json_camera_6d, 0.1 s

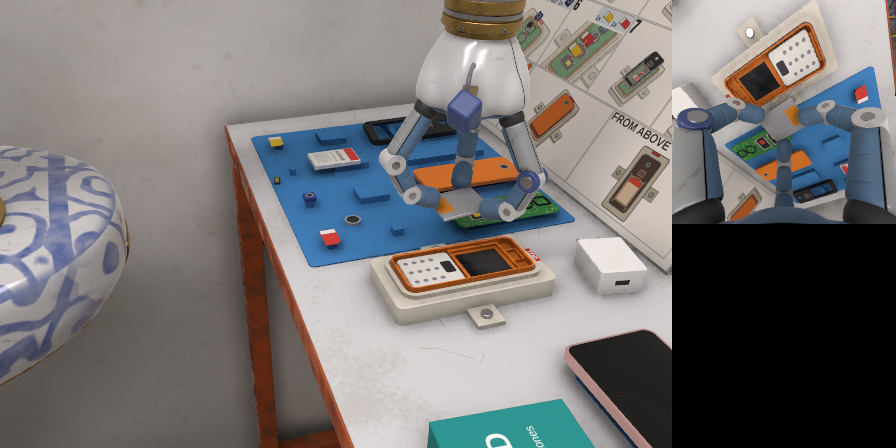R 105 -19 577, -3 86 50, -71 -37 60, 41, tips 0 -31 133, 23 12 131, -24 14 133. Camera 337, -1 -85 -52
{"arm": {"position": [0.105, -0.019, 0.577], "rotation": [-0.702, 0.343, -0.624, -0.711, -0.371, 0.597], "gripper": 0.041, "thumb": [0.000, -0.031, 0.133], "index": [0.023, 0.012, 0.131], "middle": [-0.024, 0.014, 0.133]}}

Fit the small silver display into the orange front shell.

{"arm": {"position": [0.118, 0.002, 0.554], "rotation": [-0.702, 0.336, -0.628, -0.711, -0.363, 0.602], "gripper": 0.038, "thumb": [0.000, -0.029, 0.132], "index": [0.022, 0.013, 0.131], "middle": [-0.023, 0.013, 0.131]}}
